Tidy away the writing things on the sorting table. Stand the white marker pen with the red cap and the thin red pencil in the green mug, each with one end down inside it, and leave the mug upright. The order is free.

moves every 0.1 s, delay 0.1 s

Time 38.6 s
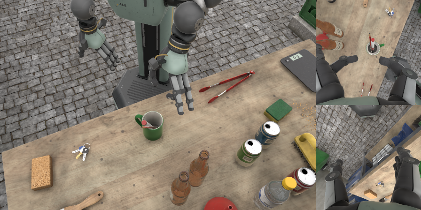C557 R443682426499600501594501465126t500425645i523574647m500574647r477574647e399598488 L504652364471590468437507577046t500533629i523398629m500469631r477398630e506589460

hold
hold
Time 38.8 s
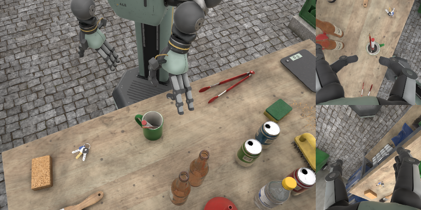C557 R443682426499600501594501465126t500425645i523574647m500574647r477574647e399598488 L504652364471590468437507577046t500533629i523398629m500469631r477398630e506589460

hold
hold
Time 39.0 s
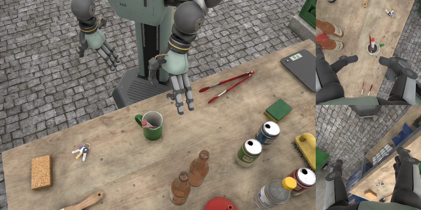C557 R443682426499600501594501465126t500425645i523574647m500574647r477574647e399598488 L504652364471590468437507577046t500533629i523398629m500469631r477398630e506589460

hold
hold
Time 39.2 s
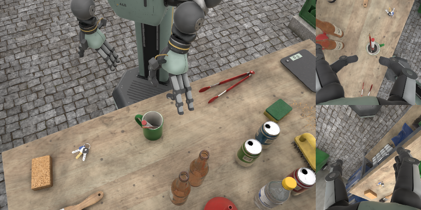C557 R443682426499600501594501465126t500425645i523574647m500574647r477574647e399598488 L504652364471590468437507577046t500533629i523398629m500469631r477398630e506589460

done
